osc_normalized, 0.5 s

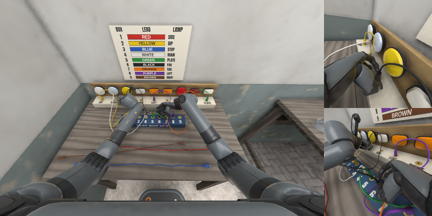R 556 17 65, -46 57 -68, 85 49 -17, 0, tips 12 37 107, 25 57 111, 6 45 63, -14 43 56. L 722 260 56, 69 -16 -71, -11 -99 12, 1, tips 18 -35 108, 25 -59 109, 6 -45 63, -14 -43 56. Base. Head 0 49. Camera 127 0 630, 66 0 -75, 0 -100 0

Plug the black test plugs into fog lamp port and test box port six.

[0.000, -0.002, 0.050, 0.000, 0.000, 0.000, 1.00, -0.002, -0.022, 0.023, 0.005, 0.024, 0.029, 0.000, 0.000, 0.000, 0.000, 0.000, -0.007, 0.000, 0.000, 0.000, 0.000, 0.000, 0.000, 0.99, 0.000, 0.000, 0.000, 0.000, 0.000, 0.000, 0.000, 0.000, 0.000, 0.000, 0.000, 0.000, 0.000, 0.000, 0.000, 0.000, 0.000]
